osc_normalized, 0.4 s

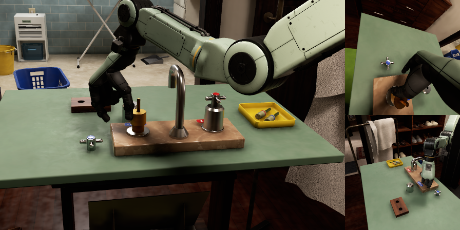R 734 137 879, -27 -16 -95, 81 49 -32, 36, tips 26 17 149, 20 92 150, 8 53 90, -13 49 80. Base. Camera -119 559 1278, 76 -53 -39, -56 -83 4

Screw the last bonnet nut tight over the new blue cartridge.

[0.055, -0.218, 0.009, 0.049, -0.056, 0.080, 0.50, -0.027, 0.006, -0.007, 0.000, 0.000, 0.000, 0.000, 0.000, 0.000, 0.000, 0.000, 0.000, 0.000, 0.000, 0.000]
